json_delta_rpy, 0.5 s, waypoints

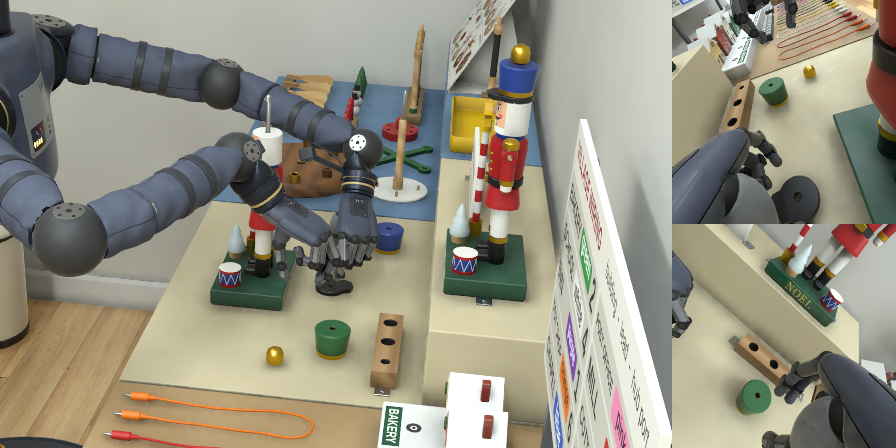R 583 -191 142, 0 0 -100, 100 3 0, 37, tips 16 21 125, 24 73 126, 7 73 125, -10 40 66, -21 39 60. L 624 28 41, -24 -6 -97, -22 98 0, 42, tips 15 -7 121, 15 -84 117, 6 -44 74, -10 -40 66, -21 -39 60. Base. Camera 668 -1728 953, -2 90 -42, 100 5 5

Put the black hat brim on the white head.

{"right": {"thumb": {"thumb_x": 0.0, "thumb_y": 0.1, "thumb_z": 0.0}, "index": {"index_x": 0.0, "index_y": 0.1, "index_z": 0.0}, "middle": {"middle_x": 0.0, "middle_y": 0.1, "middle_z": 0.0}, "ring": {"ring_x": -0.1, "ring_y": -0.1, "ring_z": 0.0}, "little": {"little_x": 0.3, "little_y": 0.0, "little_z": 0.0}}, "left": {"position": {"x": 0.0, "y": 0.1, "z": 0.0}, "grip": 0.39, "thumb": {"thumb_x": 0.0, "thumb_y": -3.2, "thumb_z": -6.5}, "index": {"index_x": 0.0, "index_y": 0.7, "index_z": -1.5}, "middle": {"middle_x": 0.0, "middle_y": -0.3, "middle_z": 0.0}, "ring": {"ring_x": -0.1, "ring_y": -0.3, "ring_z": -0.6}, "little": {"little_x": 0.3, "little_y": 0.0, "little_z": 0.1}}}
